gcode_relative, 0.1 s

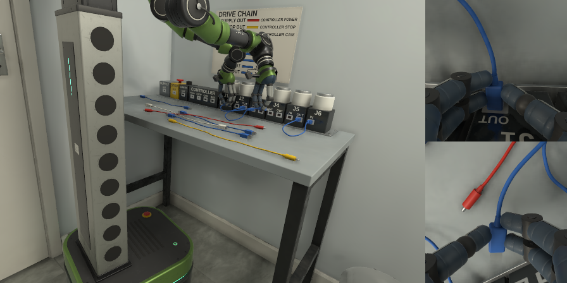R 407 -303 901, 0 0 -100, 31 95 0, 8, tips 0 -13 144, 12 12 145, -12 14 146. L 457 -61 870, 6 -9 -99, -5 99 -10, 9, tips 0 13 145, 12 -12 146, -12 -14 147. Base. Camera -382 -883 1062, 65 69 -32, 74 -66 8

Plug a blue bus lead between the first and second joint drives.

T1 G91 G1 X-0.1 Y1.3 Z0.0 A0.0 B0.0 C0.3 S0.0
T2 G91 G1 X-0.1 Y-0.7 Z5.3 A0.0 B0.0 C0.0 S36.0
T2 M100 (thumb) 0.0 8.6 0.6
T2 M100 (index) 0.0 -6.7 0.7
T2 M100 (middle) 0.0 -7.7 0.3
